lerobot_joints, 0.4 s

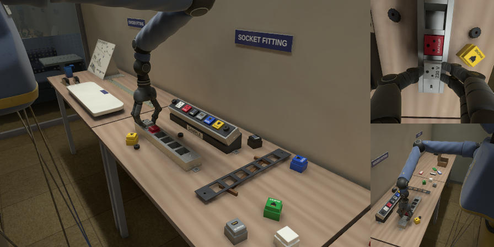R joints 85 8 -116 100 -65 -9 3, 614 95 847, -1 -2 -100, -100 2 1, 35, tips 0 -29 176, 15 29 178, -15 29 178. Torso joints 856. Base. Camera 92 -992 1396, 51 75 -43, 82 -58 -4
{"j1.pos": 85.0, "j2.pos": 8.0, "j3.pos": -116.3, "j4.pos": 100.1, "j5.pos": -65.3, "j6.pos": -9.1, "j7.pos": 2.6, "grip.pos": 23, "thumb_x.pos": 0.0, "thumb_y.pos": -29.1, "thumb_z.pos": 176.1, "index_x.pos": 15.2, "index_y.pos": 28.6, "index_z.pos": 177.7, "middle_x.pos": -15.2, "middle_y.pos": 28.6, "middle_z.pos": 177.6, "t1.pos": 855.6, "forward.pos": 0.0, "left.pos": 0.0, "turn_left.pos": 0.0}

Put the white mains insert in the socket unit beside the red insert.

{"j1.pos": 85.0, "j2.pos": 8.0, "j3.pos": -116.3, "j4.pos": 100.2, "j5.pos": -65.3, "j6.pos": -9.1, "j7.pos": 2.7, "grip.pos": 31, "thumb_x.pos": 0.0, "thumb_y.pos": -36.2, "thumb_z.pos": 176.5, "index_x.pos": 15.2, "index_y.pos": 35.8, "index_z.pos": 178.0, "middle_x.pos": -15.2, "middle_y.pos": 35.7, "middle_z.pos": 177.9, "t1.pos": 855.6, "forward.pos": 0.1, "left.pos": 0.0, "turn_left.pos": 0.0}
